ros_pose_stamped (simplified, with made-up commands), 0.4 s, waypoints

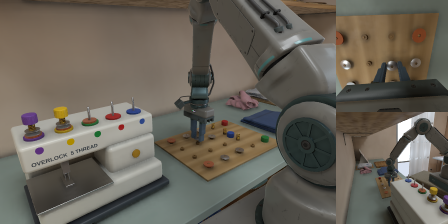R 544 -185 42, 1 1 -100, 100 8 1, 29. Base. Camera -44 329 418, 79 -51 -34, -55 -83 -2
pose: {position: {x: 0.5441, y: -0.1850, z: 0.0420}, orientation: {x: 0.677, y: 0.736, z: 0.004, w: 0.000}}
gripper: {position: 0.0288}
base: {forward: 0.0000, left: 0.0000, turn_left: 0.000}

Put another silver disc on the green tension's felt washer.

pose: {position: {x: 0.5307, y: -0.1031, z: 0.1576}, orientation: {x: 0.677, y: 0.736, z: 0.004, w: 0.000}}
gripper: {position: 0.0204}
